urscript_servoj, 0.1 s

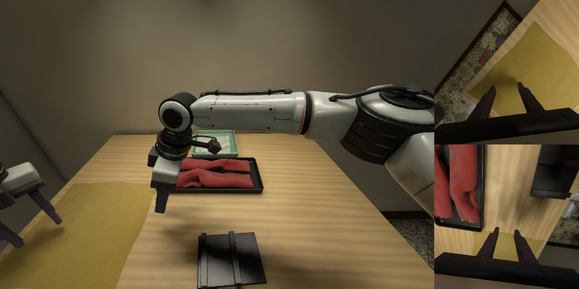R joints 102 0 -97 78 108 -69 -15, 439 143 84, -1 30 -95, -100 -2 0, 42. L joints 93 85 -90 109 -88 93 76, 379 442 47, -1 -1 -100, 78 -62 0, 61. Torso joints 315. Base. Head 0 34. Camera 158 0 453, 82 0 -57, 0 -100 0
servoj([1.7742, -0.0005, -1.6978, 1.3633, 1.8795, -1.1985, -0.2662]) # right
rq_move(171) # right
servoj([1.6236, 1.4756, -1.5765, 1.8950, -1.5421, 1.6185, 1.3197]) # left
rq_move(133) # left
set_torso([0.315])
set_base([0.000, 0.000, 0.0000])
set_head([0.0002, 0.6013])

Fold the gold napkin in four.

servoj([1.7630, -0.0567, -1.6956, 1.3190, 1.8685, -1.1933, -0.2516]) # right
servoj([1.6148, 1.4623, -1.5715, 1.8462, -1.5449, 1.6148, 1.4150]) # left
rq_move(140) # left
set_base([0.000, 0.000, 0.0001])
set_head([0.0014, 0.6032])
